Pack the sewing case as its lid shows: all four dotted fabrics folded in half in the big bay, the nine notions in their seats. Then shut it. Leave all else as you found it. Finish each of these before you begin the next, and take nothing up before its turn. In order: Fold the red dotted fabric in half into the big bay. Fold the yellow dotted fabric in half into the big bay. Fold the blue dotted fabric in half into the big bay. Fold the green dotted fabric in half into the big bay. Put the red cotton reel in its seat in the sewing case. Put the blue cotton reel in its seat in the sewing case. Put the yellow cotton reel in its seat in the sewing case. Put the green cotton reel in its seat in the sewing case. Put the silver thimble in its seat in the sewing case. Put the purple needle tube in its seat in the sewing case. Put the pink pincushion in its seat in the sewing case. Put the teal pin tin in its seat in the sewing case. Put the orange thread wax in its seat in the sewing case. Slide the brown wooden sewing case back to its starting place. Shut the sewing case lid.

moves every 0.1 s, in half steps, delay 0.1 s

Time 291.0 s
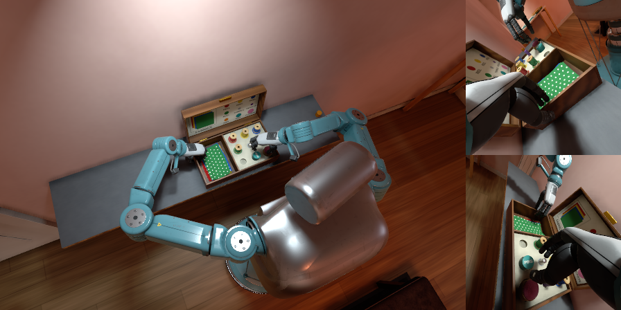C567 R553749367500600500403500525041t515519624i521575625m504575625e640724391 L485767360500600500410500456023t515472624i521434626m504434626e450706283

hold
hold
R517500511
R535500525
R555502540500502500500
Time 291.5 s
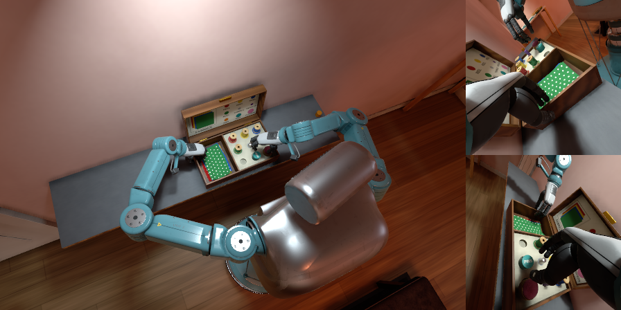C567 R555749369500600500403500525041t515519624i521575625m504575625e645724390 L485767359500600500410500456023t515472624i521434626m504434626e450706283

R566502550
R571502554500502500500
R571502554500502500500
R571504554
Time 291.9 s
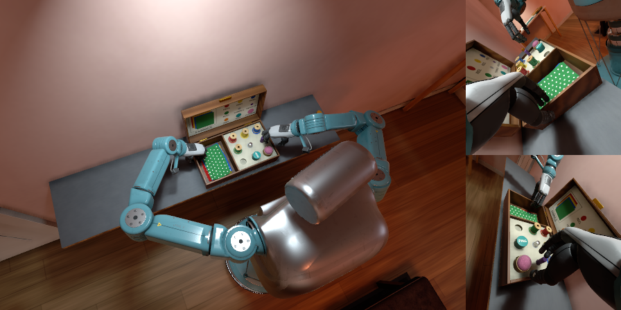C567 R569750379499600500403499526041t515519624i521575625m504575625e664721386 L485767360500600500410500456023t515472624i521434626m504434626e450706283

R572506555500502500500
R571506556
R571504556500502500500
R571506556
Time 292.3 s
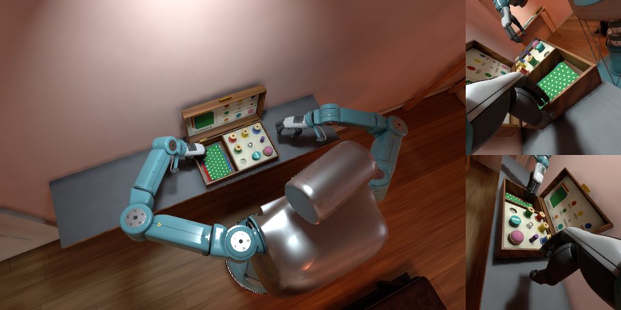C567 R584751390499600500404499527041t515519624i521575625m504575625e680716377 L485767359500600500410500456023t515472624i521434626m504434626e450706283

R569506557499502498500
R570508559501504497500
R571508561
R572512562500502500500
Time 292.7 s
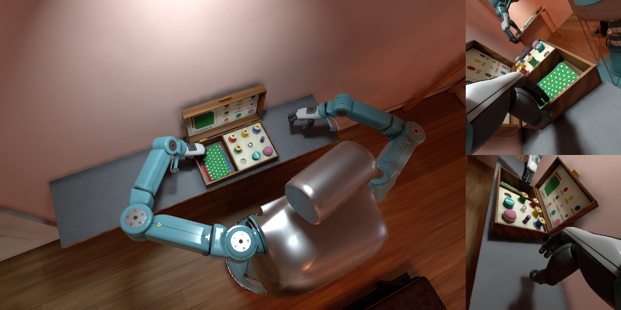C567 R597752401500600500404500528041t515519624i521575625m504575625e687713371 L485767359500600500410500456023t515472624i521434626m504434626e450706283

R573514564500502500500
R572516565
R568518563500502500500
R566520560500502500500
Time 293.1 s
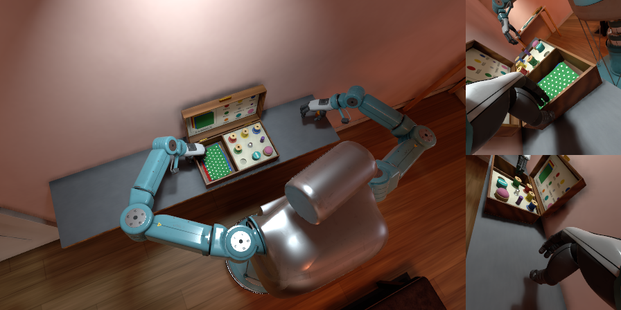C567 R614755416500600500405500530041t515519624i521575625m504575625e693709366 L485767359500600500410500456023t515472624i521434626m504434626e450706283

R562522557502502499500
R556526552
R551530548
R544544541e493508507
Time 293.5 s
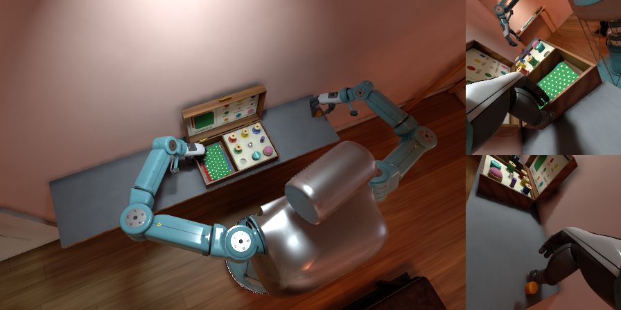C567 R626760428499600500405499531041t515519624i521575625m504575625e693711366 L485767359500600500410500456023t515472624i521434626m504434626e450706283

R536556533
R520552520
R507546507
R500538500
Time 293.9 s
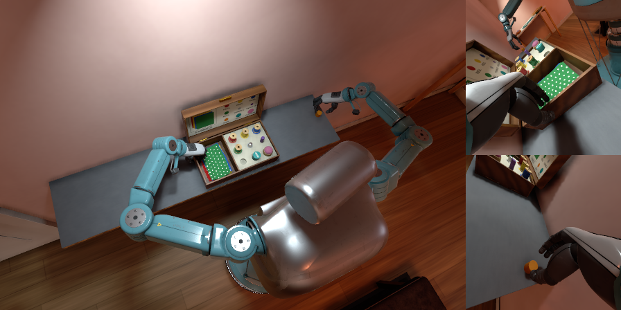C567 R633770434499600500405499531041t515519624i521575625m504575625e691713367 L485767360500600500410500456023t515472624i521434626m504434626e450706283

R500530500
R500520500
R500512500
hold
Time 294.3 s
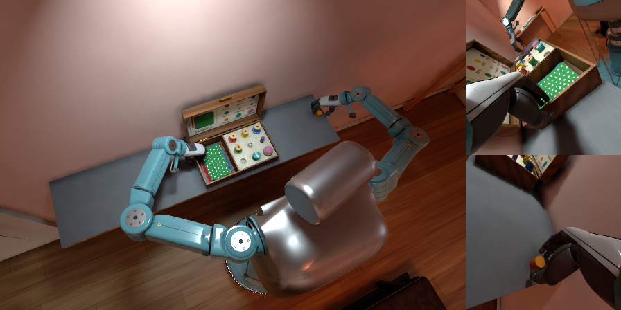C567 R633776434500600500405500531041t515519624i521575625m504575625e690715368 L485767360500600500410500456023t515472624i521434626m504434626e450706283

hold
hold
Rt500505500i500495500m500494500
R500500500t500511500i500489500m500488500
Rt500511500i500488500m500488500
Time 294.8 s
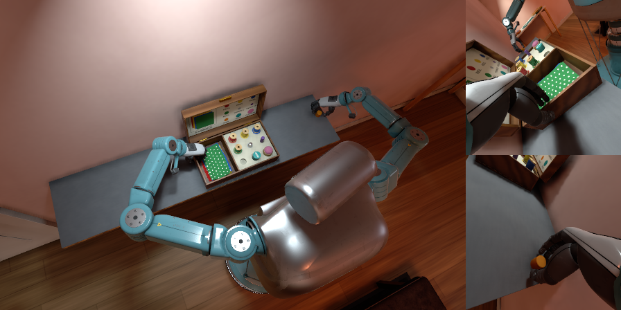C567 R633776434500600500405500531031t515524624i521570625m504569626e690715368 L485767359500600500410500456023t515472624i521434626m504434626e450706283

Rt500510500i500490500m500494500
Rt500499500i500497500m500495500
Rt500501499m500499499
Rt500506498i499496498m500498498
Rt501511497i499495498m500498498
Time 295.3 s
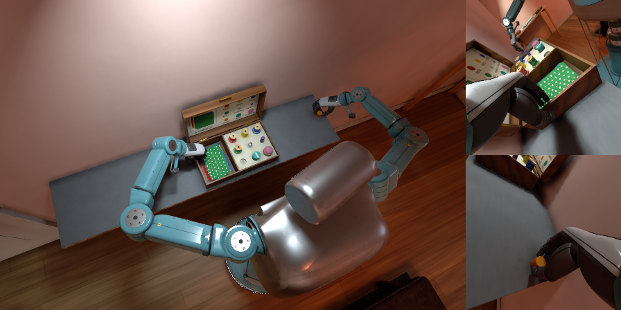C567 R633776434500600500405500531021t515527624i522563626m504563626e690715368 L485767359500600500410500456023t515472624i521434626m504434626e450706283

hold
Rt501510498i500494499m501496500
Ri500494498m501496499
hold
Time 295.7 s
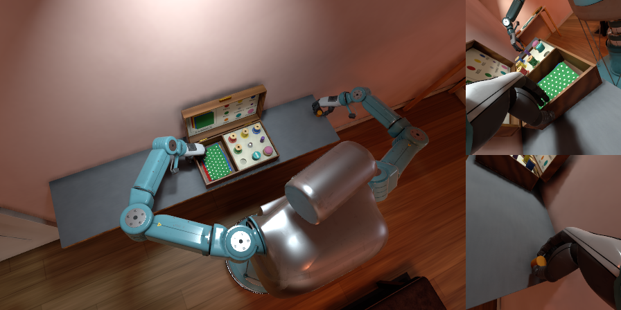C567 R633776434500600500405500531019t515529624i521563625m504563626e690715368 L485767359500600500410500456023t515472624i521434626m504434626e450706283

hold
R498486497
R496468493
R491452489
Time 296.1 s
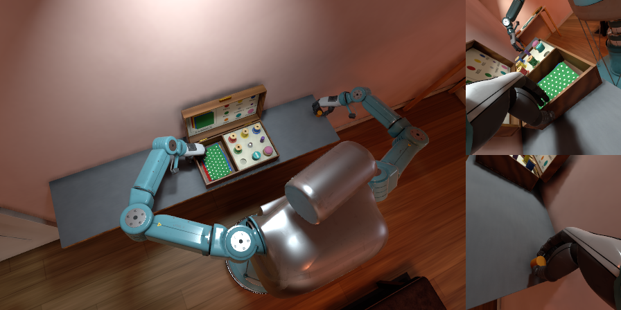C567 R633776433500600500405500531019t515529624i521563625m504563625e690715368 L485767360500600500410500456023t515472624i521434626m504434626e450706283

R487448484
R483454478
R478460474
R469466468
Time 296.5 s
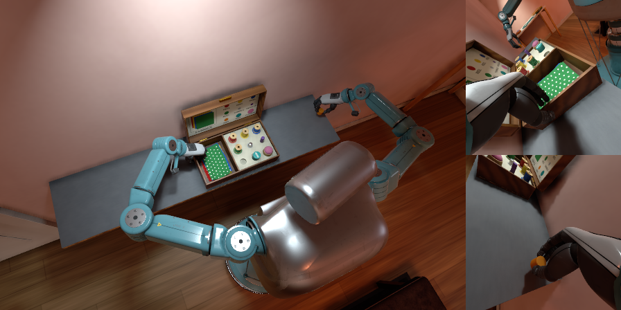C567 R629765429500600501405500531019t515529624i521563625m504563625e693710365 L485767360500600500410500456023t515472624i521434626m504434626e450706283

R459470460
R452472453
R446472447
R440474441
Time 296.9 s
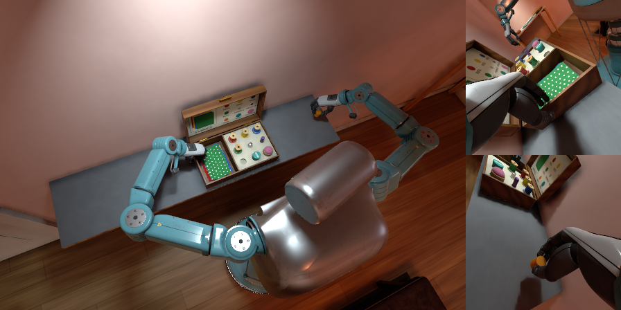C567 R621758421500600501405500531019t515529624i521563625m504563625e694708364 L485767359500600500410500456023t515472624i521434626m504434626e450706283

R433476439
R428476435
R425478434
R424482433e472512530
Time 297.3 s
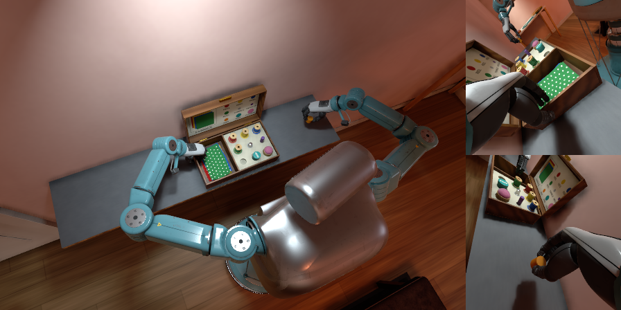C567 R607753407500600501405500531019t515529624i521563625m504563625e692710367 L485767360500600500410500456023t515472624i521434626m504434626e450706283

R422484432
R420486433
R420490433498500501500
R420492437
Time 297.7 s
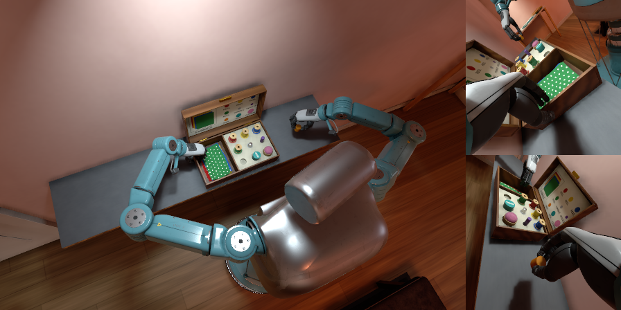C567 R590750393500600501405500531019t515529624i521563625m504563625e682715376 L485767359500600500410500456023t515472624i521434626m504434626e450706283

R423494441
R423496445
R421498446
R416500445
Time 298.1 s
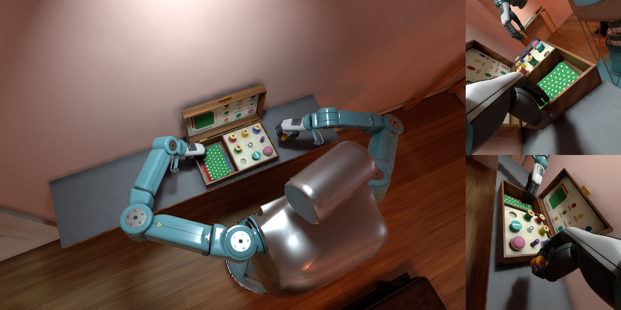C567 R574749381500600500405500531019t515529624i521563625m504563625e664721386 L485766360500600500410500456023t515472624i521434626m504434626e450706283

R409502442
R408504444e378514523
R408506444e381508512
R415506448
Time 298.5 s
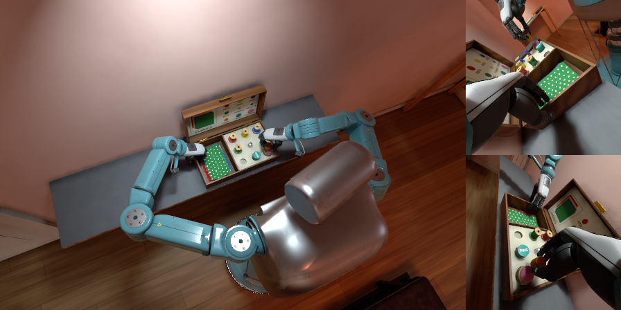C567 R557749371500600500405500531019t515529624i521563625m504563625e645724390 L485767360500600500410500456023t515472624i521434626m504434626e450706283

R424508454
R441510465t502510497m500497499
R456510474
R473514484
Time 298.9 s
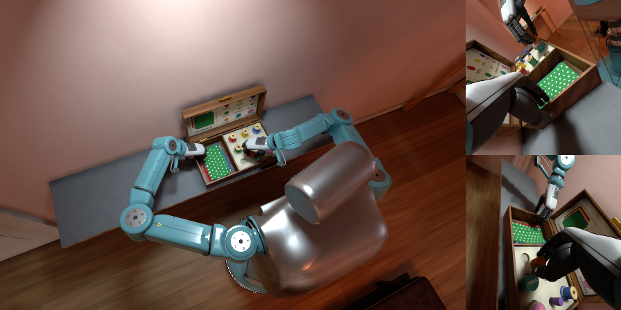C567 R540751361500600500405500531019t516529624i521563625m504563625e622726389 L485767360500600500410500456023t515472624i521434626m504434626e450706283

R486522493
R492532496
R493536497
R496532498
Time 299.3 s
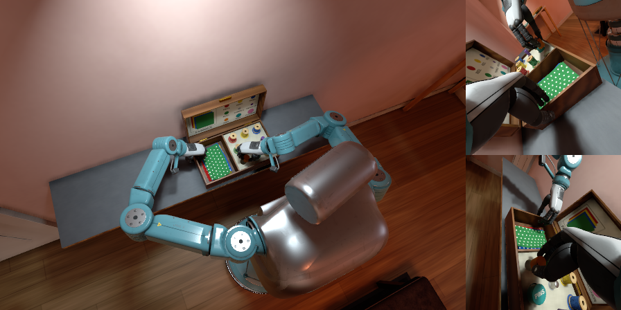C567 R537756359500600500405500531019t516529624i522563625m504563625e621729388 L485767360500600500410500456023t515472624i521434626m504434626e450706283

R499524498
R500512500
hold
hold
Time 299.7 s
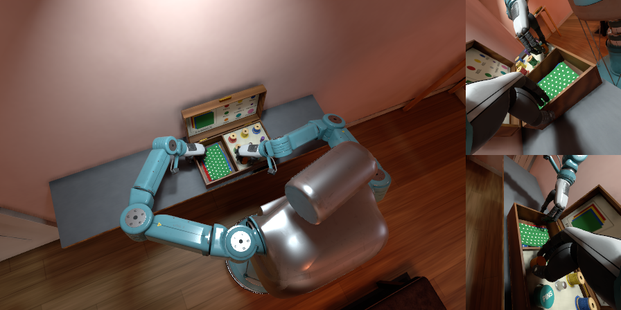C567 R536761359500600500405500531019t516529624i522563625m504563625e621731387 L485767360500600500410500456023t515472624i521434626m504434626e450706283

hold
R499500503
R498502504
R498502504
R497504502
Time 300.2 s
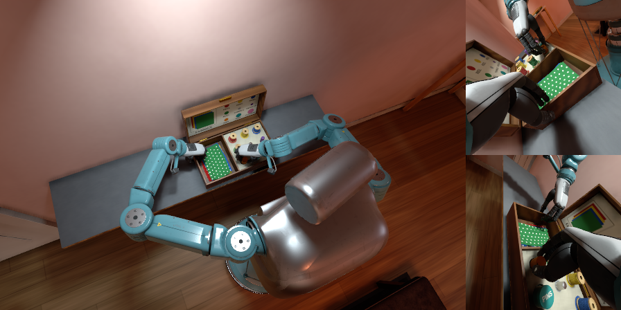C567 R536761359500600500405500531019t516529624i522563625m504563625e621731387 L485767360500600500410500456023t515472624i521434626m504434626e450706283

R498506501
R500508500
R501510502
R500510500
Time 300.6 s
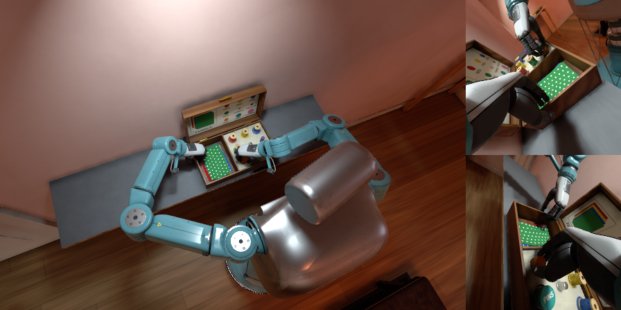C567 R536762359500600500405500531019t516529624i522563625m504563625e622732387 L485767359500600500410500456023t515472624i521434626m504434626e450706283

R500510500
R500510500t500509498
hold
hold
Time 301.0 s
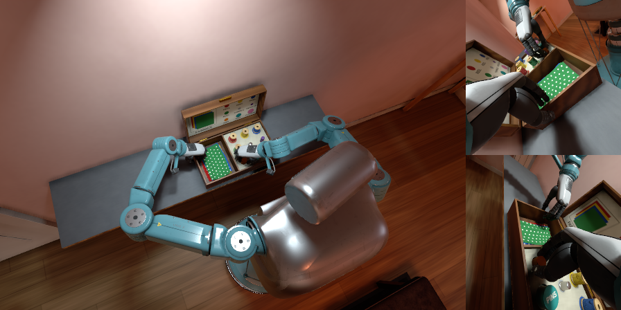C567 R536764359500600500405500531019t516529624i522563625m504563625e622733386 L485767360500600500410500456023t515472624i521434626m504434626e450706283

hold
Rt500505499i500497499m500498499
Rt501500500i500500501m500499500
Rt500499500i500501500m500501500
Rt500498500i500501500m500502500
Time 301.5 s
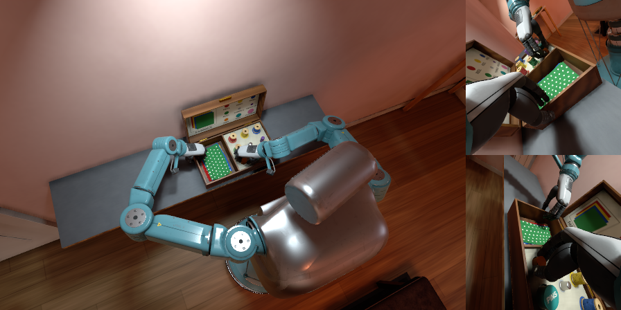C567 R536764359500600500405500531021t516528624i522564626m504564626e622733386 L485767359500600500410500456023t515472624i521434626m504434626e450706283

Rt500498500i500502500m500503500
Rt500497500i500503500m500503500
Rt500497500i500504500m500504500
Rm500504500
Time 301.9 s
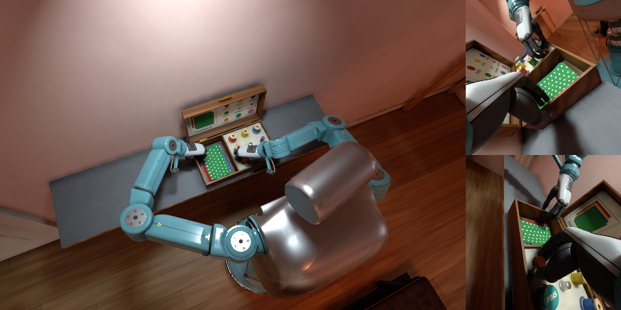C567 R536764359500600500405500531027t516525624i522567625m504567626e622733386 L485767359500600500410500456023t515472624i521434626m504434626e450706283

Rt499499500i499502500
Rt499499500
Ri500501500
Ri500501500
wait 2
R500492500
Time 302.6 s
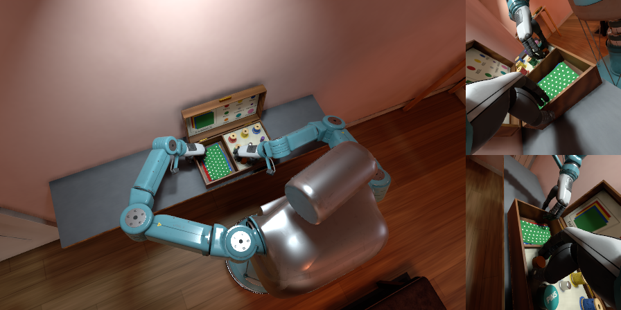C567 R536764359500600500405500531032t515524624i521570625m504570626e622733386 L485767359500600500410500456023t515472624i521434626m504434626e450706283

R500482500
R500470500
R500462500
R505456504
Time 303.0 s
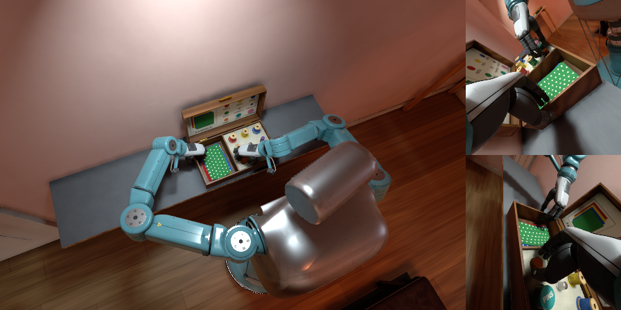C567 R536760359500600500405500531032t515524624i521570625m504570626e621730387 L485767359500600500410500456023t515472624i521434626m504434626e450706283

R509452506e499468513
R514458510
R514466510
R511482505
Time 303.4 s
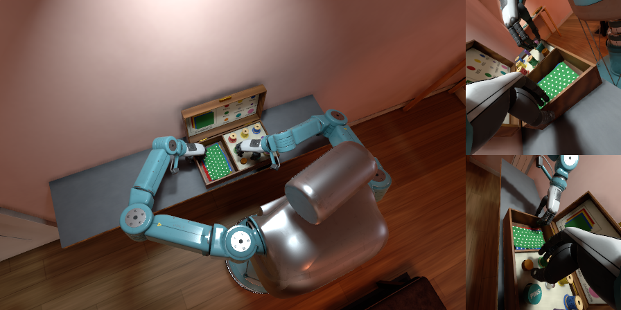C567 R538751361500600500405500531032t515523624i521570625m504570626e622725390 L485767359500600500410500456023t515472624i521434626m504434626e450706283

hold
R500500500
hold
hold
Lt500495500i500507500m501506500
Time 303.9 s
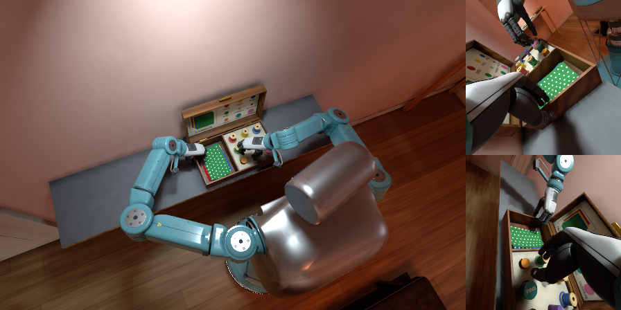C567 R539749361500600500405500531032t515523624i521570625m504570626e622725390 L485767359500600500410500456023t515472624i521434626m504434626e450706283

hold
Lt500495500i500508499m500506500
Lt500495500i500508499m500506499
Lt500496500m500506500
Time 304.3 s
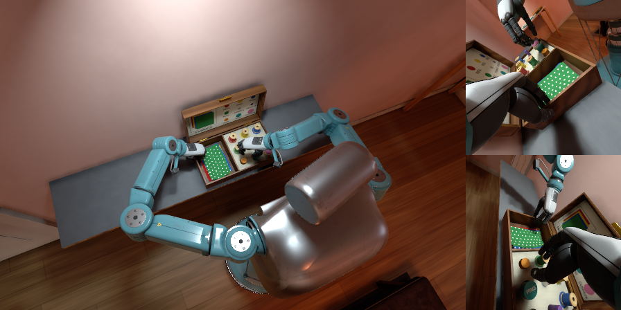C567 R539749361500600500405500531032t515523624i521570625m504570626e622725390 L485767359500600500410500456009t515466625i521444625m504442625e450706283

Lt500495500i500505500m500505500
Lt499500500i500501500m500505500
Lt500495498i500504498m500501499
Lt501485494i499510495m500504497
Lt503476490i499515493m500506496
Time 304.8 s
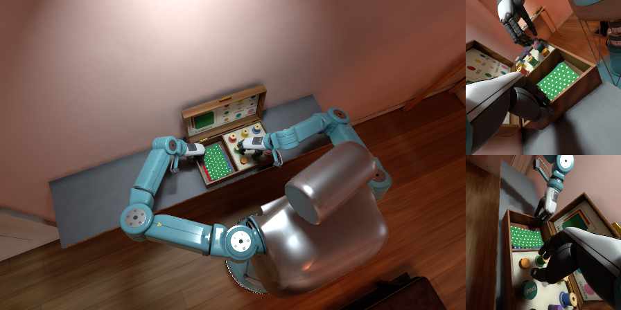C567 R539749361500600500405500531032t515523624i521570625m504570626e622725390 L485767360500600500410500456003t515464624i521447625m504446625e450706283

Lt503475489i498516493m500507496
hold
hold
Li503516493
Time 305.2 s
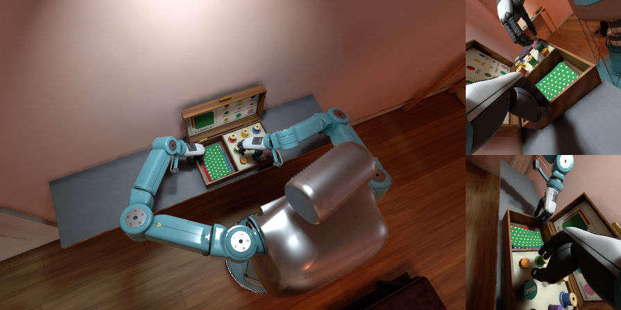C567 R539749361500600500405500531032t515523624i521570625m504570626e622725390 L485767359500600500410500456000t514462624i517448625m503447625e450706283

hold
hold
R512492507502498499500 L507498503
R523484516504496499500 L513498506
R533476524504494499500 L521498510
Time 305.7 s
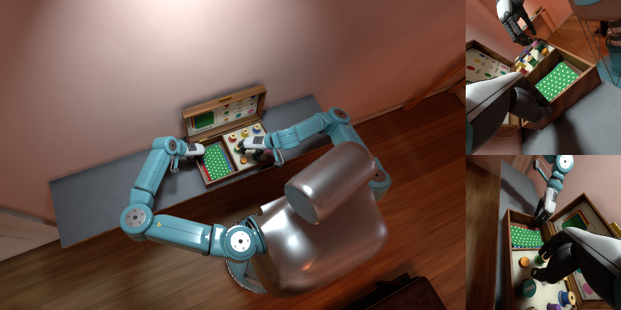C567 R540748362500600501405500530032t515523624i521570625m504570626e623724390 L485767360500600500410500456000t514463624i517448625m503447624e450706283

R540470528504490499500 L528498513
R543466529506488498500 L533498514t503474489m501504498
R543466532506488498500 L537498516
R539466530506488498500 L537500516i502512495m501502500
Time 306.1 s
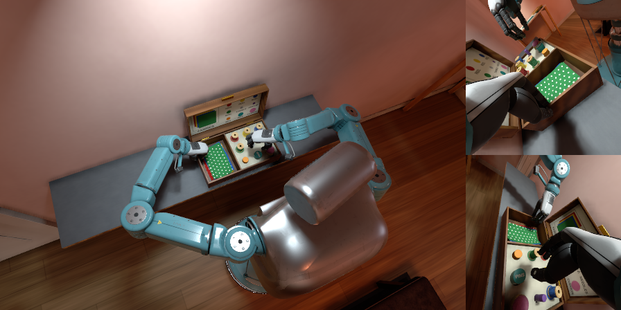C567 R549741369501600506402499522032t515523624i521570625m504570626e634719393 L489767362499600500410499456001t514466624i517451624m504449623e451706286

R536466529506488498500 L537498516e505494523
R533466528506488498500 L536500515
R530466528506486498500 L538500513
R527466526506486498500 L538500513
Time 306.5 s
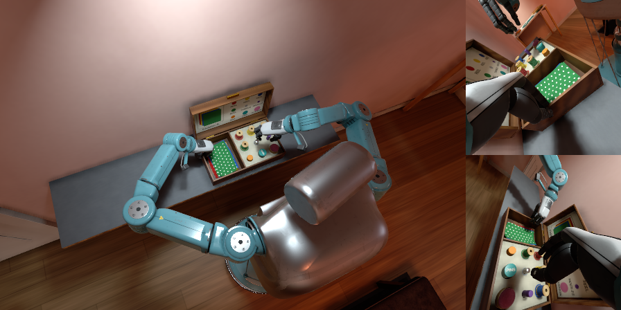C567 R556734375501599511401499513032t515523624i521570625m504570626e642714393 L494767364499600500410499456001t514467624i517452624m505450624e452705290

R524464525506486498500 L539500515
R521464525504486499500 L537500516
R517464522504484499500 L539500515
R514464522507484500500 L536500515
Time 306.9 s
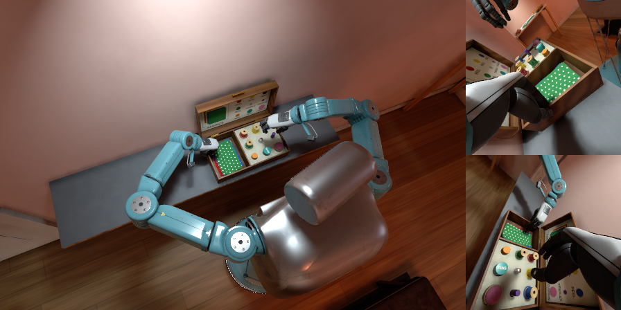C567 R560727379500599514400500503032t515523624i521570625m504570626e645711393 L499767366499600500410499456001t514467624i517452624m505450624e453706293

R514464522507484500500 L538500513
R514464522506482501500 L536500515
R513464523506482501500 L539500515
R510464522507482500500 L539500515t504471488i502511494m499500499
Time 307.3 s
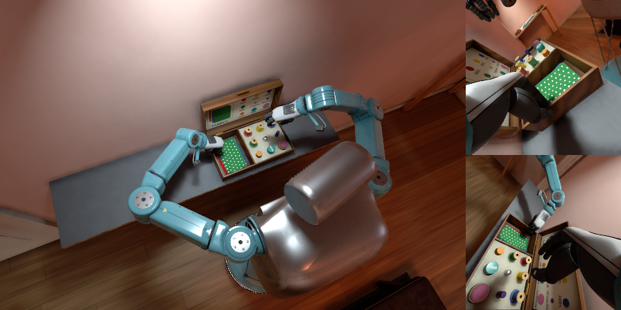C567 R562718384497598519401500489032t515523624i521570625m504570626e648707393 L505767369499600500410499456001t514467624i517452624m505450624e454706297

R509464521507480500500 L539500515e510494527
R506462520506480501500 L538500513
R504464521506480501500 L536500515
R501470516506484501500 L532498512m500500501
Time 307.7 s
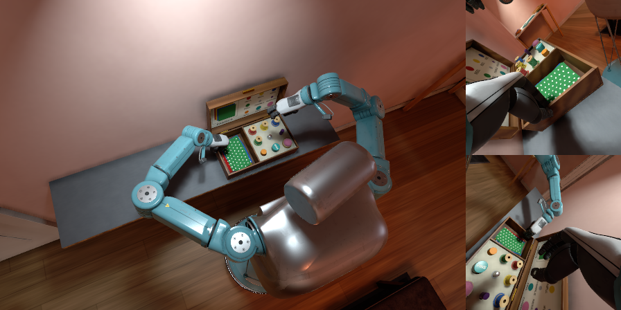C567 R563711388494597523403500477032t515523624i521570625m504570626e647705394 L509767371499600500410499456001t514467624i517451623m504449623e456705300

R502478511504488502500 L525500510
R502488506 L520500506
Lt503471488
R501500502500500500500
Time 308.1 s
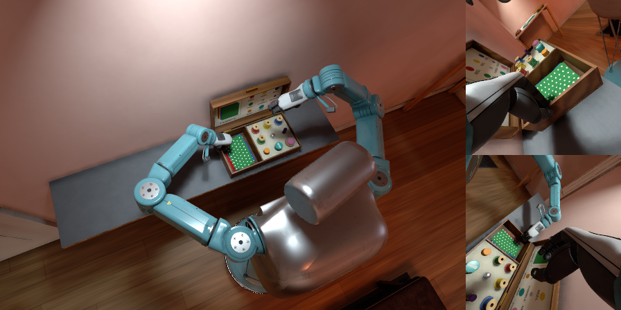C567 R563707390492597525405500469032t515523624i521570625m504570626e646703394 L512767373499600500410500456001t514466624i517451624m504449624e457705303

hold
Lt504471488i503513494m500501499
hold
Lt503472488i500511495m501502498
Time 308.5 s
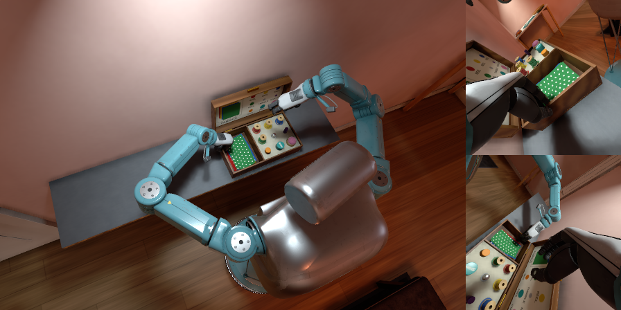C567 R563707390492597525405500469032t515523624i521570625m504570626e646703394 L513767373500600501410500456001t516464624i526450624m503448625e457705303

Lt501478491i495506497m501502499
L502500499t499491497i497502499m500501500
L500500500t500501500i501501500m499500500
Lt500502500i501501499m499499499
